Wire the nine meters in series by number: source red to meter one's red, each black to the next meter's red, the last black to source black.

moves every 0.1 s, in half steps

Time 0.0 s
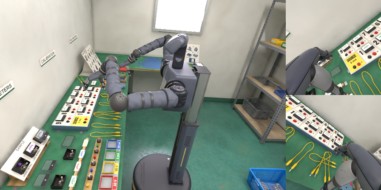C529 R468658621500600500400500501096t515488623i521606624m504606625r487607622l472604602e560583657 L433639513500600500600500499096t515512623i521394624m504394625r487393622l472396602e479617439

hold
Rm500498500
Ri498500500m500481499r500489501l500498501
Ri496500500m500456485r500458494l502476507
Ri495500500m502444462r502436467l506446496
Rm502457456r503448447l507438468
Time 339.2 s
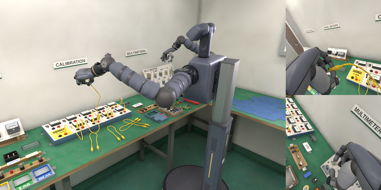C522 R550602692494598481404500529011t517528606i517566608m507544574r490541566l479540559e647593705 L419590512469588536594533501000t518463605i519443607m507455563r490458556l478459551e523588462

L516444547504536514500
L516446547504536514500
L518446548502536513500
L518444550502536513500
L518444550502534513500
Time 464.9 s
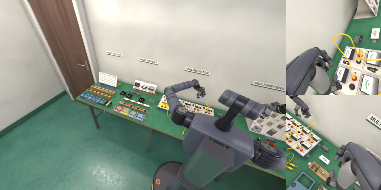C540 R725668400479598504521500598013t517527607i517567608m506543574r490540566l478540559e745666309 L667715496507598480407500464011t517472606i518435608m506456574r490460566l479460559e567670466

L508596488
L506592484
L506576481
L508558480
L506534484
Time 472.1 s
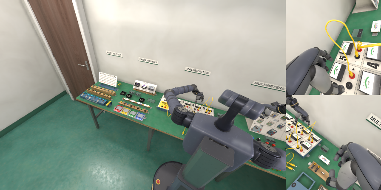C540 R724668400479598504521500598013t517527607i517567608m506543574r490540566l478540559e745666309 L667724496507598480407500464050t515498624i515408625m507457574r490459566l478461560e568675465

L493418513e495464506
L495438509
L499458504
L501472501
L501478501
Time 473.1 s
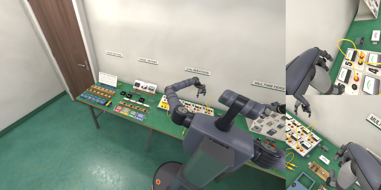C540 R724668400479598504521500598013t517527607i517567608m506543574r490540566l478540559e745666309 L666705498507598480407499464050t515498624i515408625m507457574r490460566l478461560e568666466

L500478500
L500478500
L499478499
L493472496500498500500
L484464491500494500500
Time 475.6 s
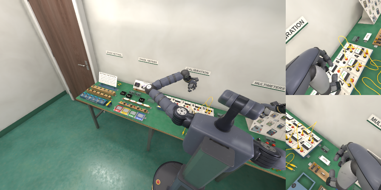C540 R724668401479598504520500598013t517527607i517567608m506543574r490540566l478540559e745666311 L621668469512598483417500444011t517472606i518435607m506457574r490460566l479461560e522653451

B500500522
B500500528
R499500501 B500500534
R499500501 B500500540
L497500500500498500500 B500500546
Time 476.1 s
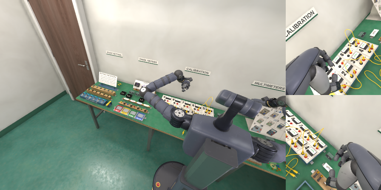C540 R715668416479598502508500600013t517527607i517567608m506543574r490540566l478540559e747666326 L605668470514598485425500434011t517472606i517435607m506457574r490460566l479461560e510653441

B500500551
B500500556
R497498500 B500500560
B500500565
B500500569
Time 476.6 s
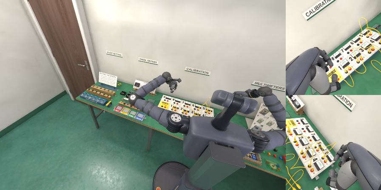C540 R697668435479598497488500599013t517527607i517567608m506543574r490540566l478540559e746666356 L579669467517598488440500420011t517472606i517435607m506457574r490460566l479461560e491653418

R500500500500498500500 B500500573
L499498499 B500500577
B500500580
R499500499 L499500499 B500500582
B500500583
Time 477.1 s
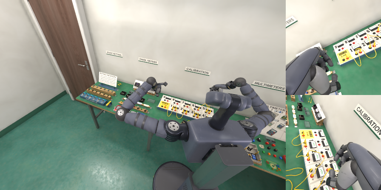C540 R662668459481598491457500590013t517527607i517567608m506543574r490540566l478540559e735666395 L539668452520598493468500405011t517472606i517435607m506457574r490460566l479461560e473653382

B500500585
B500500587
B500500588
B500500587
B500500587
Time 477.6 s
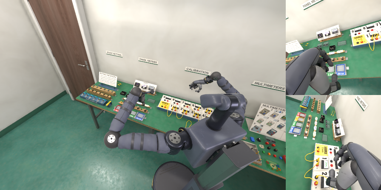C540 R621668470485598485430500572013t517527607i517567608m506543574r490540566l478540559e711666433 L507669424521598500499500400011t517472606i517435607m506457574r490460566l479461560e466653337

R500500500 B500500586
B500500585
B500500583
B500500581
B500500579
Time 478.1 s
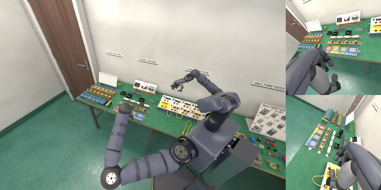C540 R580668468490598481412500547013t517527607i517567608m506543574r490540566l478540559e676666460 L485669390520598506530500405011t517472606i517435607m506457574r490460566l479461560e473653293

B500500576
B500500572
B500500567
B500500563
B500500559
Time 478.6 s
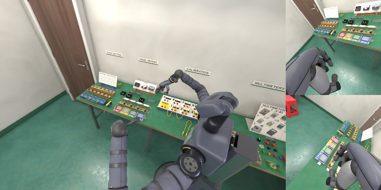C540 R548668457495598479403500523013t517527607i517567608m506543574r490540566l478540559e642666474 L476669357517598511553500415011t517472606i517435607m506457574r490460566l479461560e489653260

B500500554
R503498500 B500500549
B500500543
R501500501 L501498501 B500500538
L500498503 B500500532
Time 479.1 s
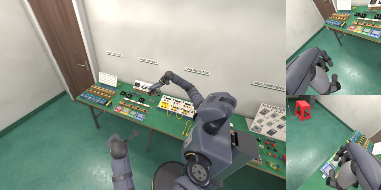C540 R529668445499598479400500507013t517527607i517567608m506543574r490540566l478540559e618666478 L475668335515598514566500425011t517472606i517435607m506457574r490460566l479461560e504653241

L500500503e501494499 B500500526
R501500501500502500500 B500500519
B500500513
R503500503 L501498501
R501500501 L500498503 B501500502
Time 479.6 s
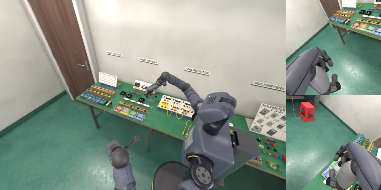C540 R524668442500598479400500503013t517527607i517567608m506543574r490540566l478540559e609666478 L475668328515598515570500429011t517472606i517435607m506457574r490460566l479461560e511652234

B505500500
B510500500
B516500499
B521500499
B526500500
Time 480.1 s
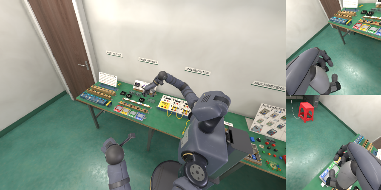C540 R519668444499598479400500503013t517527607i517567608m506543574r490540566l478540559e604666481 L470668331514598515570500429011t517472606i517435607m506457574r490460566l479461560e505652237

L499502501 B531500500
B536500500
B540500500
B544500500
B548500500
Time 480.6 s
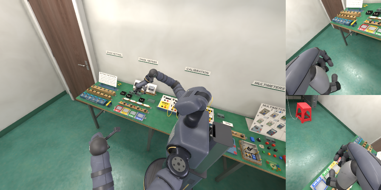C540 R498668453499598479400500503013t517527607i517567608m506543574r490540566l478540559e586666489 L449668340514598515570500429011t517472606i517435607m506457574r490460566l479461560e487652245

B553500500
B556500500
B560500500
B563500500
B566500500
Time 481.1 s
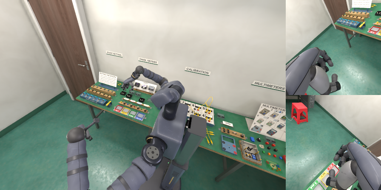C540 R469668466499598479400500503013t517527607i517567608m506543574r490540566l478540559e558666501 L420668353515598515570500429011t517472606i517435607m506457574r490460566l479461560e459652257

B568500500
B570500501
B572500501
B574500500
B575500500
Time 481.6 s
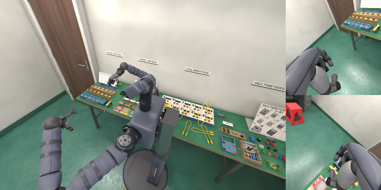C540 R438668479500598479400500502013t517527607i517567608m506543574r490540566l478540559e523666516 L389668366514598515570500429011t517472606i517435607m506457574r490460566l479461560e425652272

B576500500
B576500500
B576500500
B576500500
B576500500
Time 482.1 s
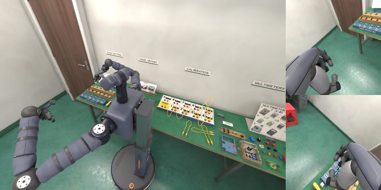C540 R397668497500598479400500502013t517527607i517567608m506543574r490540566l478540559e486666533 L348668384515598515570500429011t517472606i517435607m506457574r490460566l479461560e388652288

B575500500
B573500500
B571500500
B569500501
B567500501
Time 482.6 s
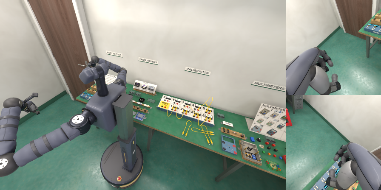C540 R362668513500598479400500502013t517527607i517567608m506543574r490540566l478540559e450666548 L313668400515598515570500429011t517472606i517435607m506457574r490460566l479461560e352652304

B565500500
B562500500
B558500500
B554500500
B551500500
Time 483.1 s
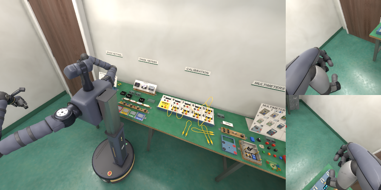C540 R335669524500598479400500502013t517527607i517567608m506543574r490540566l478540559e421666561 L286669411515598515570500429011t517472606i517435607m506457574r490460566l479461560e323652317

B547500500
B542500500
B538500500
B533500500
B528500500
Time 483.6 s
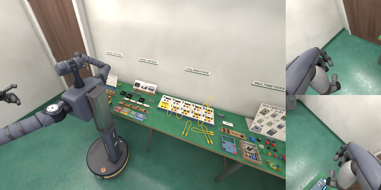C540 R315668533500598479400500502013t517527607i517567608m506543574r490540566l478540559e401666570 L266669420515598515570500429011t517472606i517435607m506457574r490460566l479461560e302652326

B523500500
B519500500
B513500500
B508500500
B503500499
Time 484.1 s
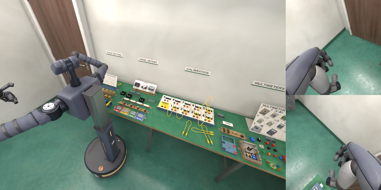C540 R306669537500598479400500502013t517527607i517567608m506543574r490540566l478540559e392666573 L258669424515598515570500429011t517472606i517435607m506457574r490460566l479461560e294652329

B501500491
B500500478
R503500503 L500500503500502500500 B500500462
L500500506 B500500448
B500500437
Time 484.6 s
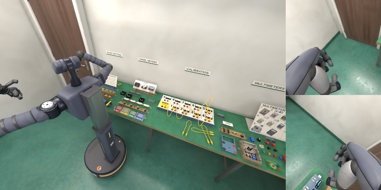C540 R317668544498598479401500512013t517527607i517567608m506543574r490540566l478540559e406666573 L258669437516598513562500422011t517472606i517435607m506457574r490460566l479461560e284652339

R503500503 L503498503 B500500431
L501498501 B499500427
B500500426
B500500428
B500500434
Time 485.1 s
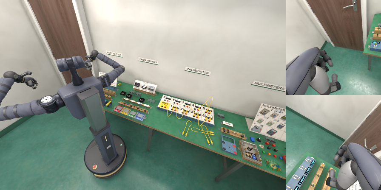C540 R353668561492598481408500540013t517527607i517567608m506543574r490540566l478540559e443666563 L265668475519598508537500407011t517472606i517435607m506457574r490460566l479461560e263652371

R500500500 B500500443
B500500455
B500500469
R497498497 L498500496 B500500484
R494500497 L497500494
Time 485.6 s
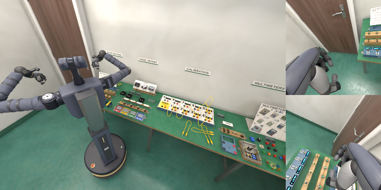C540 R369668564489598482414500551013t517527607i517567608m506543574r490540566l478540559e462666554 L271668490520598505525500403011t517472606i517435607m506457574r490460566l479461560e255652391

hold
hold
hold
hold
R513506507503498500500
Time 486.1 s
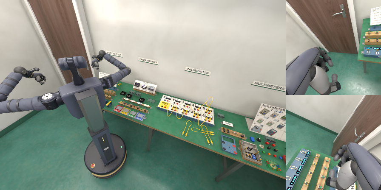C540 R369669564489598482414500551013t517527607i517567608m506543574r490540566l478540559e461666554 L271668490520598505526500403011t517472606i517435607m506457574r490460566l479461560e256652390

R526512513506494500500
R549520523510488498500
R568526532513484498500
R579532538514482497500
R584534539517482496500
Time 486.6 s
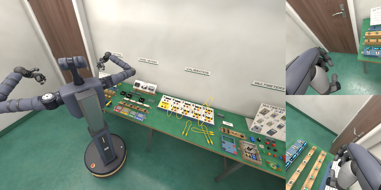C540 R385675572493599491408497540013t517527607i517567608m506543574r490540566l478540559e476664545 L271668490520598505526500403011t517472606i517435607m506457574r490460566l479461560e256652390

R582534540517480496500
R582536540517480496500
R582536540517480496500
R582536540517480496500
R584534542517480496500
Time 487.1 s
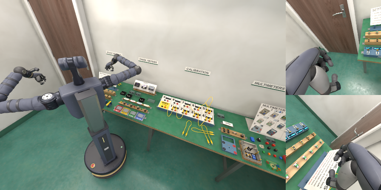C540 R407685584496600506403495522013t517527607i517567608m506543574r490540566l478540559e491650529 L271668490520598505526500403011t517472606i517435607m506457574r490460566l479461560e256652390

R584536542517480496500
R584536542517480496500
R582536540518480495500
R582538540518480495500
R581542539517480496500
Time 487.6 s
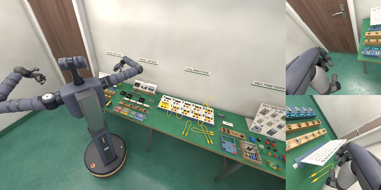C540 R429695595497598521400496503013t517527607i517567608m506543574r490540566l478540559e495644521 L271668490520598505526500403011t517472606i517435607m506457574r490460566l479461560e256652390

R578550536514482497500
R572556534514484497500
R565558533514484497500
R559556530514484497500
R546544523511488497500
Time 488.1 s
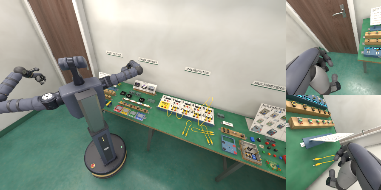C540 R447709605495595532401499488013t517527607i517567608m506543574r490540566l478540559e496646522 L271668490520598505526500403011t517472606i517435607m506457574r490460566l479461560e256652390

R530530514507494498500
R514514505
R504504501501498499500
hold
hold
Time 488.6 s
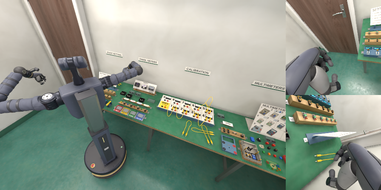C540 R450712606495594534401500486013t517527607i517567608m506543574r490540566l478540559e495648523 L271668490520598505526500403011t517472606i517435607m506457574r490460566l479461560e256652390

R499484499
R496470496
R493458496
R489458498499498499500
R483490504
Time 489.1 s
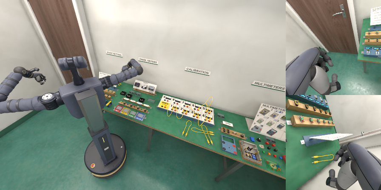C540 R448704605495594534401500486013t517527607i517567608m506543574r490540566l478540559e496646522 L271668490520598505526500403011t517472606i517435607m506457574r490460566l479461560e256652390

R482532511
R481568518
R481586521
R474592522
R468588523
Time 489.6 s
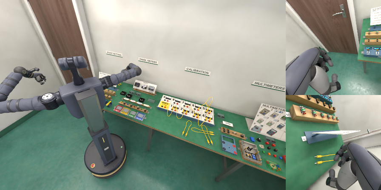C540 R443721610495594533401500485013t517527607i517567608m506543574r490540566l478540559e491653529 L271668490520598505526500403011t517472606i517435607m506457574r490460566l479461560e256652390

R460586520
R451582518
R448578512
R451568509
R461550505
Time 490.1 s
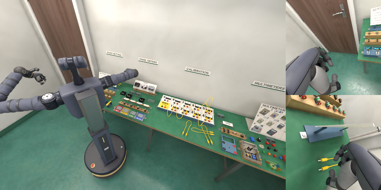C540 R429743614495594533401500485013t517527607i517567608m506543574r490540566l478540559e483664538 L271668490520598505526500403011t517472606i517435607m506457574r490460566l479461560e256652390

R473534503
R487516499
hold
hold
hold
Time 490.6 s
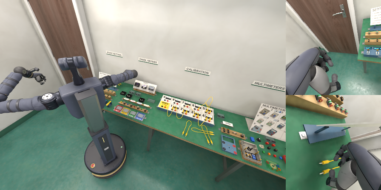C540 R427747614495594533401500485013t517527607i517567608m506543574r490540566l478540559e481667540 L271668490520598505526500403011t517472606i517435607m506457574r490460566l479461560e256652390

R490510505
R479522508501502501500
R473538508501504501500
R473546508
R480544506500502500500
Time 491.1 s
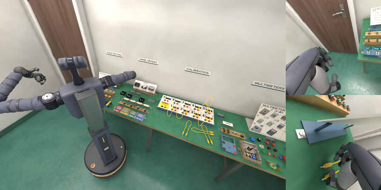C540 R421755616495594534401500487013t517527607i517567608m506543574r490540566l478540559e477672543 L271668490520598505526500403011t517472606i517435607m506457574r490460566l479461560e256652390

R490536507e482516508
R497528506e485510508
R497520506
R500516506
R499512504
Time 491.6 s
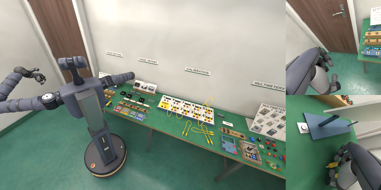C540 R421761618496594534401500488013t517527607i517567608m506543574r490540566l478540559e473676545 L271668490520598505526500403011t517472606i517435607m506457574r490460566l479461560e256652390

hold
R500502500
Rt501504500i501496500
Rt501505500
Ri500495500
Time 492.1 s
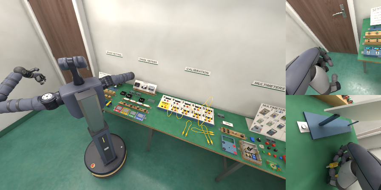C540 R420762618496594534401500488008t518530607i518564607m506543574r490540566l478540559e473677545 L271668490520598505526500403011t517472606i517435607m506457574r490460566l479461560e256652390

Rt500503500i500495500
hold
Rt500502500i501495500
Ri501495500
Ri500500501
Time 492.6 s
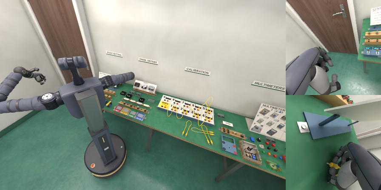C540 R420762618496594534401500488003t517533607i519558608m506543574r490540566l478540559e473677545 L271668490520598505526500403011t517472606i517435607m506457574r490460566l479461560e256652390

Rt501506496i501494496m500500499r500500499l500500499
Rt502515491i503487491m500500497r500500497l500500497
Rt503520487i504481486l501500497
Rt501514493i503485491m500500497r500500497
Rt501510496i503487494m500500497r500500497l501501498
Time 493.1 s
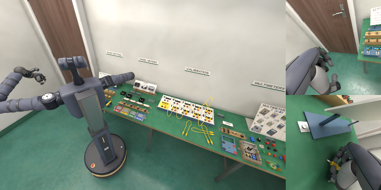C540 R421762618496594534401500488000t518537604i519557607m506543570r490540563l479540556e473677545 L271668490520598505526500403011t517472606i517435607m506457574r490460566l479461560e256652390

Rt500506498i502491496m500500497l501501498
Rm500500497r500500497l500500498
Rm500500497r500500497l500500498
Rt500508496i501490493m500500497l500500498
Rt501511495i501488492m500500497r500501497l500501498
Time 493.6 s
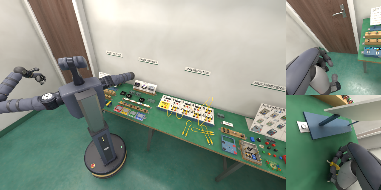C540 R421762618496594534401500488000t518536605i518557607m506544566r490540559l479540553e473677545 L271668490520598505526500403011t517472606i517435607m506457574r490460566l479461560e256652390

Rt501509496i502489493m500500497l500501498
Rt501507497i502491494m500501498
Rt501508497i500490494r499501499l500501499
Rt502510496i497489493m500501499
Rt503513494i501486491r499501499
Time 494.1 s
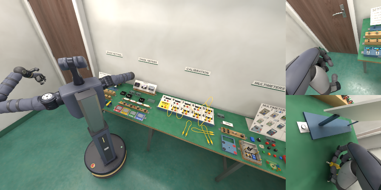C540 R420761618495594534401500488000t517536605i522556607m506545563r490542557l478542551e473677545 L271668490520598505526500403011t517472606i517435607m506457574r490460566l479461560e256652390

Rt503515492i500484489r500502499
Rt503516491i501483488
Rt503514492i504484489
Rt503516492i504483488
Rt503518490i504481486
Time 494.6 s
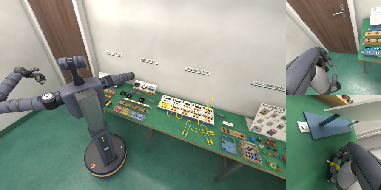C540 R421762618496594534401500488000t518536605i519556607m506545563r490543556l478542551e473677545 L271668490520598505526500403011t517472606i517435607m506457574r490460566l479461560e256652390

hold
R501500499
R507496495
R519492488t503516491i504483487
R535488480t502512495i503486491m500501499r500501499l500500499
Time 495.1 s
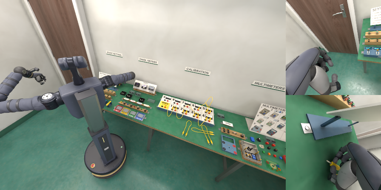C540 R423761616496594534401500488000t518536605i519556607m506545563r490543556l478542551e474676544 L271668490520598505526500403011t517472606i517435607m506457574r490460566l479461560e256652390

R550490475t501507497i502490493
R564494472t501506498i502491494
R571498473
R575502477r500499500
R570504480
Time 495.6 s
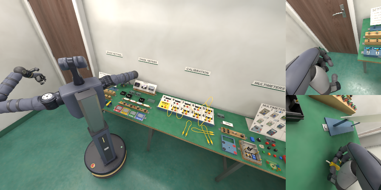C540 R441760609496594534401500488001t518535605i519556607m506546562r490543555l478542550e483669538 L271668490520598505526500403011t517472606i517435607m506457574r490460566l479461560e256652390

R559506483
R542508487
R525510490
R513506495
hold
